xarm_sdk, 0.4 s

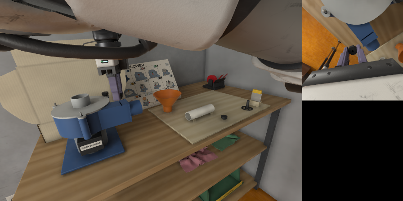R 602 238 230, -1 -1 -100, 87 -49 0, 25. Base. Camera 186 326 362, 84 -40 -36, -46 -88 -9
arm.set_servo_cartesian([602.2, 238.1, 230.3, -179.8, 0.5, 60.6])
arm.set_gripper_position(193)
base.move(0.0, 0.0, 0.0)

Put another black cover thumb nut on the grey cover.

arm.set_servo_cartesian([611.4, 332.7, 252.8, -179.8, 0.1, 75.6])
arm.set_gripper_position(0)
base.move(-0.1, -0.1, 0.0)
